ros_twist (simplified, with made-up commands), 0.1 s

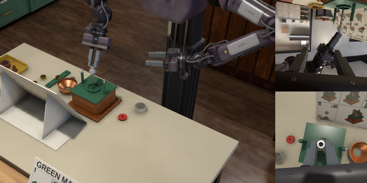R 462 -79 216, 47 18 -87, 36 -93 0, 15. L 283 81 229, 48 -87 -12, 88 48 0, 53. Base. Camera 1402 938 1200, -60 -49 -63, -65 76 3

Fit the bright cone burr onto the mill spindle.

right_twist: {linear: {x: 0.000, y: 0.001, z: -0.014}, angular: {x: 0.00, y: 0.01, z: -0.36}}
right_gripper: {position: 0.000}
left_twist: {linear: {x: 0.000, y: 0.000, z: 0.000}, angular: {x: 0.00, y: 0.00, z: 0.00}}
left_gripper: {position: 0.053}
cmd_vel: {linear: {x: 0.000, y: 0.000}, angular: {z: 0.00}}
